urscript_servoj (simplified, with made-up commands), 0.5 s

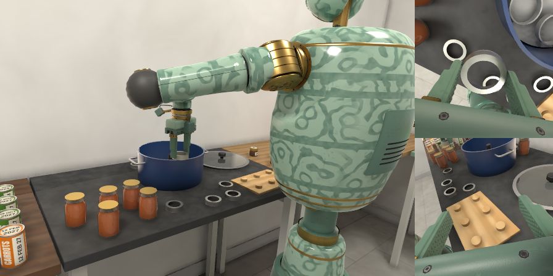R joints -28 59 7 114 147 -58 104, 325 -264 190, 34 89 -29, 93 -36 0, 90. L joints 65 65 -76 120 106 -103 107, 375 295 172, 0 0 -100, 34 -94 0, 58. Torso joints 438. Base. Camera -463 811 479, 78 -58 -25, -59 -81 6
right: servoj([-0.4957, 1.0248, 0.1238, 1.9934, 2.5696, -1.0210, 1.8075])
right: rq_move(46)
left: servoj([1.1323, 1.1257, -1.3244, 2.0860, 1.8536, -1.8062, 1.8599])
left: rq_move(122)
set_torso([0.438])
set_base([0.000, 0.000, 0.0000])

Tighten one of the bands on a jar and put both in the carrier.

right: servoj([-0.4949, 1.0258, 0.1230, 1.9935, 2.5687, -1.0199, 1.8085])
left: servoj([1.1009, 1.3572, -1.2952, 1.8167, 1.8908, -1.6338, 2.2816])
left: rq_move(145)
set_base([0.000, 0.000, 0.0001])
